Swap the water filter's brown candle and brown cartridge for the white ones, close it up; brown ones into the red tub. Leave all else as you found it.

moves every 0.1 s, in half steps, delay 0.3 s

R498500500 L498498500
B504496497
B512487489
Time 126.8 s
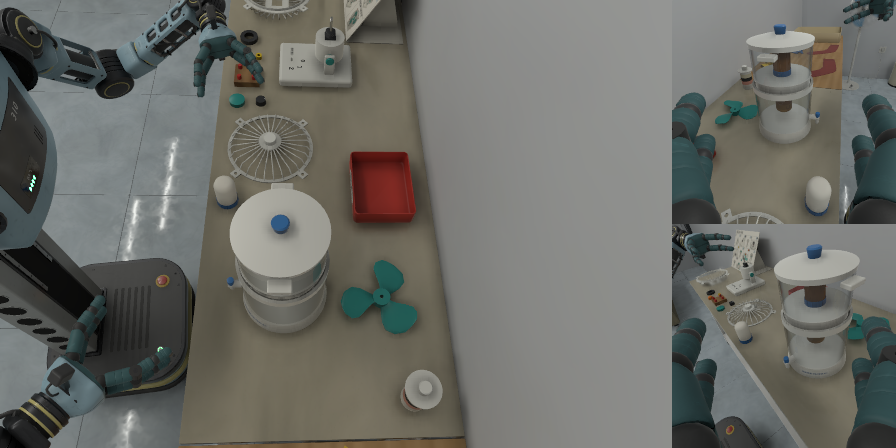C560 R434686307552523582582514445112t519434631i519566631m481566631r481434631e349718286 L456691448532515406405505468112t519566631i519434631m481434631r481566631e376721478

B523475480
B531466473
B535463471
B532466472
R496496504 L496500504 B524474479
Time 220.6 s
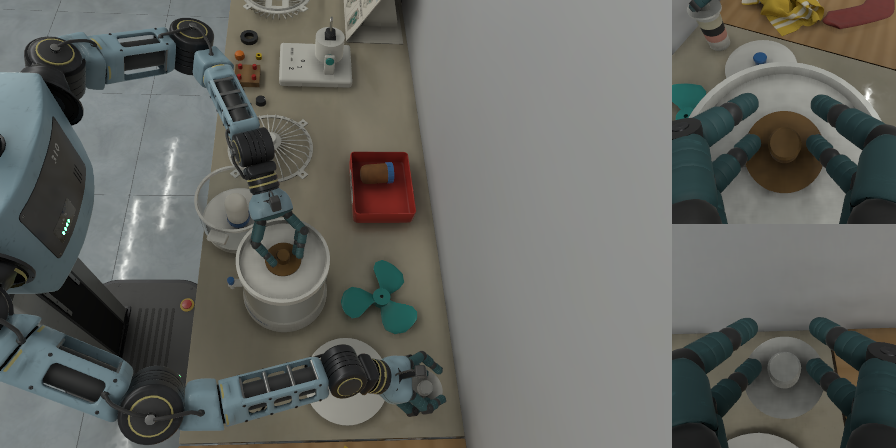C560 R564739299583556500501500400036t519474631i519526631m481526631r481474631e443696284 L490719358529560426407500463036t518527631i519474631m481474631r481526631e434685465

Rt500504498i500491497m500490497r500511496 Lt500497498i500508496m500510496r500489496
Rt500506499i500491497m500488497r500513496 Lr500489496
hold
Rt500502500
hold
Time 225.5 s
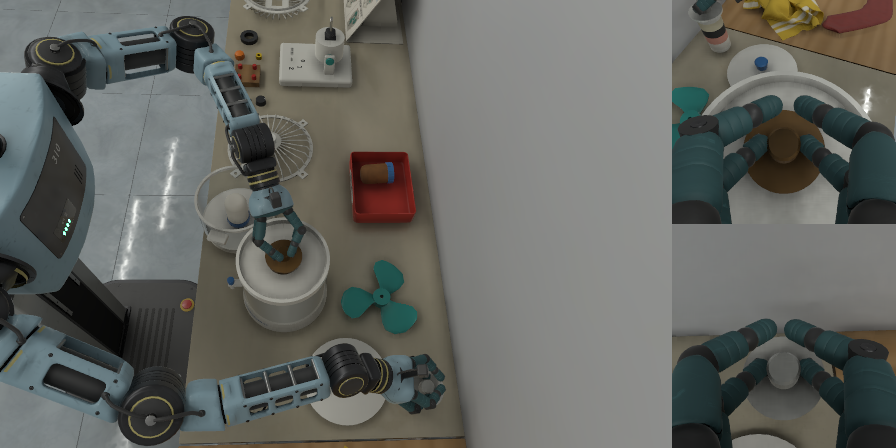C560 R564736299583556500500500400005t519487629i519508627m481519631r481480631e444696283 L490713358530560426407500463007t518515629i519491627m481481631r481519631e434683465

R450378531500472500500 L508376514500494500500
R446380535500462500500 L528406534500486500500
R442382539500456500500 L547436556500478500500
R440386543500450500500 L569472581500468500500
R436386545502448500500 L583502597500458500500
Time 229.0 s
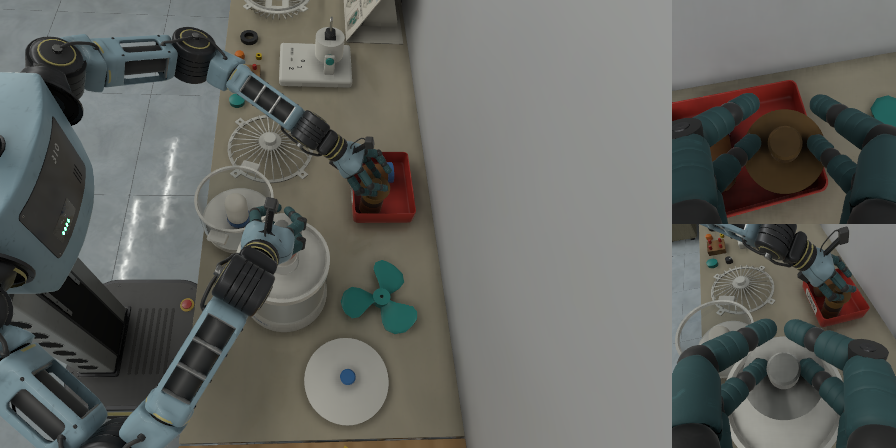C560 R490688361519556581597500478005t519487629i519508627m481519631r481480631e435690263 L544739419578560484480500402037t518527631i519474631m481473631r481528631e434689462

L474470504
L456448508
R496498500 L442434511500502500500i500501500
L430428511502510500500t500497500i500506499m500506499r500494499
R496500500 L422432507502518502500t500496500i500505500m500505500r500495500
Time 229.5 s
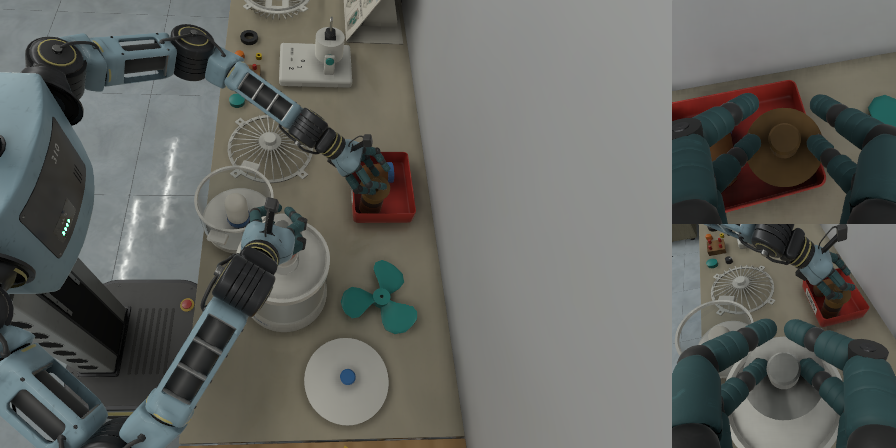C560 R490688361518556581597500478005t519487629i519508627m481519631r481480631e435690263 L542736420578560484480500402037t518527631i519474631m481473631r481527631e433688464

R496514500 L420456499504530504500t500495500r500495500
R496532500 L418482493504540506500t500499500i500502500r500498500
R496562500 L416510489506546508500t500495499i500508498m500507498r500493498e458470538
R498588498 L412528485506548508500t500499500i500503500m500502500r500498500
R498610498 L404530485506548508500t500495499i500507498m500506498r500494498
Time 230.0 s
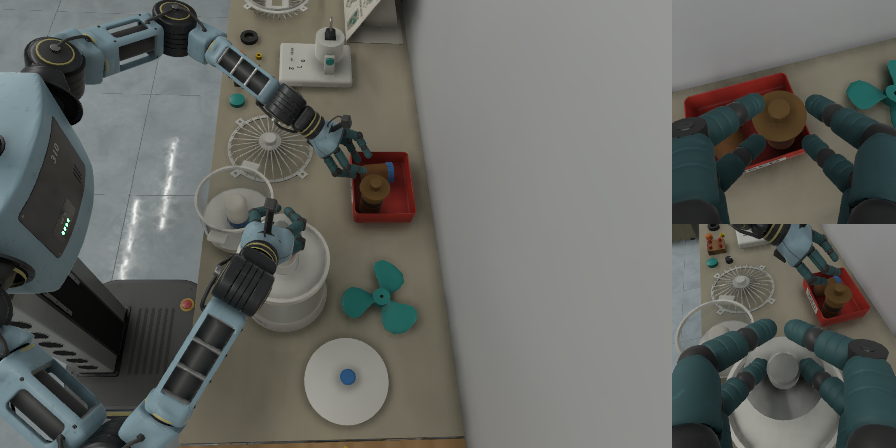C560 R490690361518556581597500478005t519487629i519508627m481519631r481480631e434690263 L527724421575561475467502405028t518522631i519478631m481478631r481522631e422681477

R498620498 L398524487504548508500t501500500i500501500m500500501r500500501
R496618498 L396516489504548508500t500496499i500505499m500505499r500495499
R498594500 L396510489502550506500t500501501i500496501m500498501r500502501
R496560500 L394506489502550506500t500501501r500502501
R496538498 L390502491500548506500
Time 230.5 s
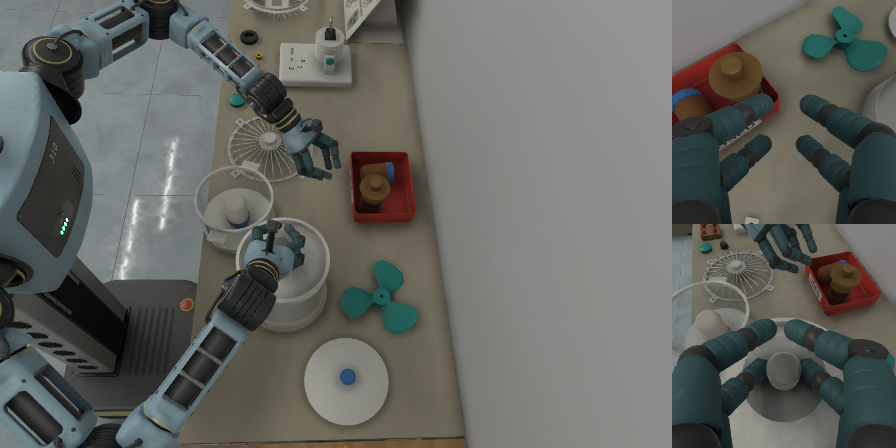C560 R489708361518556581597500478005t519487629i519508627m481519630r481480631e430696262 L510729418562566458442503419019t519519630i519484630m481482630r481518630e414677483

R496520498 L392500491500546506500
R498510498 L396498491500544506500
Rt500497500i500505501m500494498r500507497 L410498489500536504500
R498498498t500490502i500513503m500502500r500499500 L428496491500526504500
Rt500487502i500518503m500507500r500493500 L452498494500516502500
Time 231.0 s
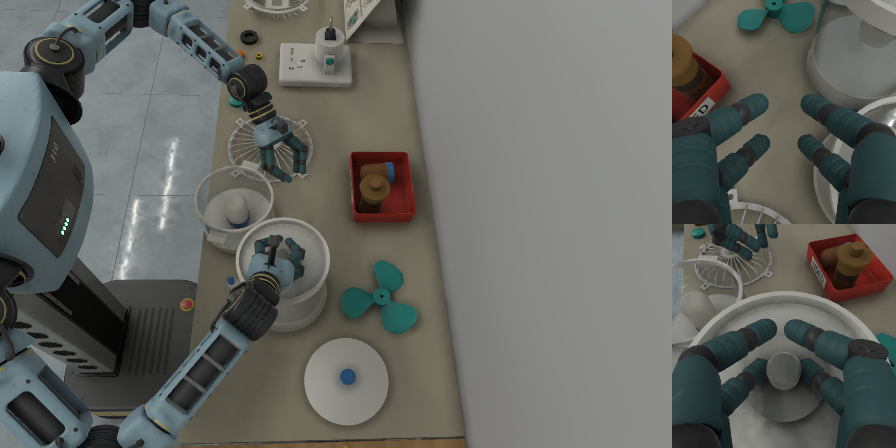C560 R489719361519556581597500478005t519487629i519508627m481519630r481480631e427701262 L489730417544569442419501441023t519520631i519481631m481481631r481519631e403674488

Rt500489502i500515503m500508501r500492501
Rm500507500r500493500
Rm500503500r500497500
Rt500499500m500501500
hold
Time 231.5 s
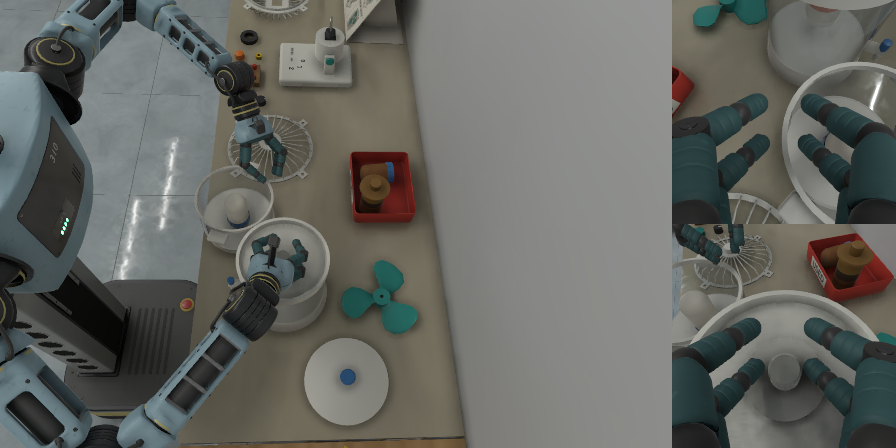C560 R489719361519556581597500478035t519474631i519525631m481526631r481474631e427701262 L477730415533569436411500454023t519520631i519480631m481480631r481520631e396672490

hold
hold
R498500496
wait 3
R498498498
hold
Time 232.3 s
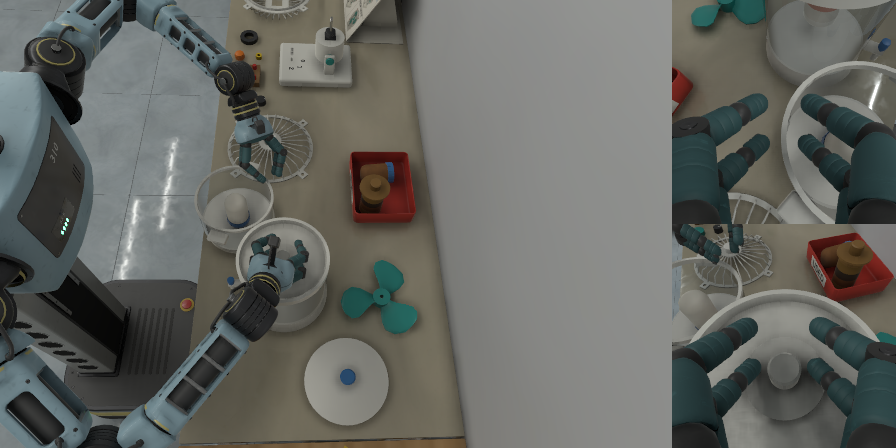C560 R490719361519556581597500478037t519473631i519527631m481527631r481473631e427701262 L477730415533569436411500454023t519520631i519480631m481480631r481520631e396672490

hold
L498516498
L496534498
L496562498
L496580498
L498576500
L498560500t500495500i500504500m500504500r500495500
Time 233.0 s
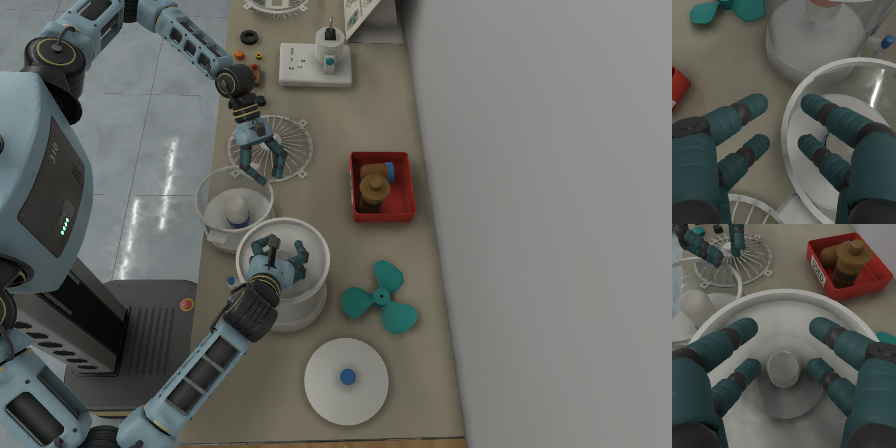C560 R490719361519556581597500478037t519473631i519527631m481527631r481473631e427700262 L477735415533569436411500454023t519520631i519480631m481480631r481520631e397674490

L498538500
L496520500t500495500i500504500r500495500
L498508500t500495500i500504500m500504500r500495500
L498504500t500495500i500504500m500504500r500495500
Lt500495500i500504500m500504500r500495500
